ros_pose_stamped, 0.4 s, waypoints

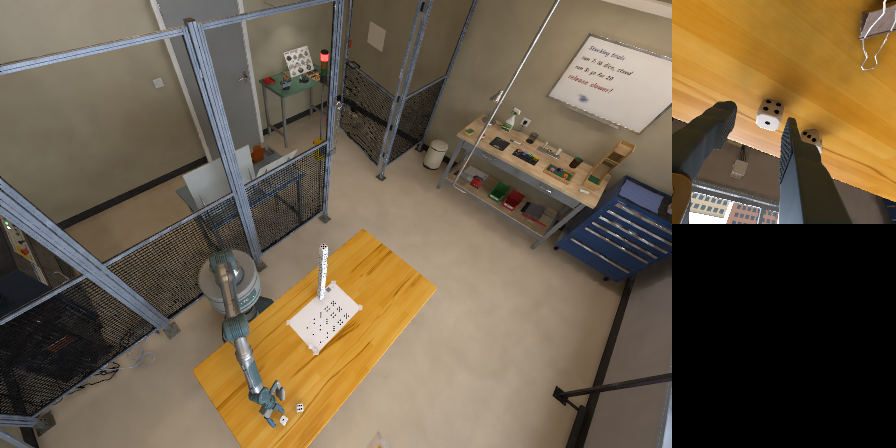R 763 -232 67, 45 10 -89, -23 97 -1, 57. Base. Camera 959 -202 1926, -38 48 -79, 72 69 8
pose: {position: {x: 0.7635, y: -0.2320, z: 0.0673}, orientation: {x: -0.116, y: 0.964, z: 0.024, w: 0.237}}
gripper: {position: 0.0574}
base: {forward: 0.0000, left: 0.0000, turn_left: 0.000}

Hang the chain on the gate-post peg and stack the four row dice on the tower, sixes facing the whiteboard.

pose: {position: {x: 0.7875, y: -0.2262, z: 0.0227}, orientation: {x: -0.115, y: 0.964, z: 0.024, w: 0.239}}
